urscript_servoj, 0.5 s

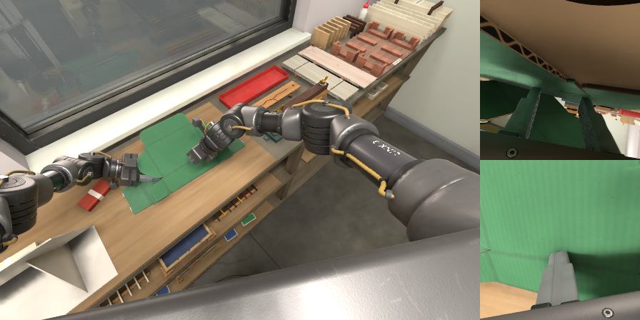R joints 65 4 -97 59 -34 -6 94, 604 73 64, 23 55 -80, 71 -66 -25, 0. L joints 58 25 -113 35 -2 63 -131, 592 208 29, 2 -87 -49, 100 2 1, 46. Torso joints 853. Base. Head -11 56. Camera 114 -15 737, 55 -10 -83, -18 -98 0
servoj([1.1359, 0.0772, -1.6853, 1.0381, -0.5988, -0.1018, 1.6369]) # right
rq_move(255) # right
servoj([1.0141, 0.4444, -1.9689, 0.6034, -0.0406, 1.0942, -2.2781]) # left
rq_move(149) # left
set_torso([0.853])
set_base([0.000, 0.000, 0.0000])
set_head([-0.1852, 0.9760])

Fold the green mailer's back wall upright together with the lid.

servoj([1.1199, 0.0492, -1.6986, 0.9667, -0.6047, -0.0658, 1.6203]) # right
servoj([1.0061, 0.4229, -1.9786, 0.5605, -0.0458, 1.1069, -2.2770]) # left
set_torso([0.851])
set_base([0.000, 0.000, -0.0001])
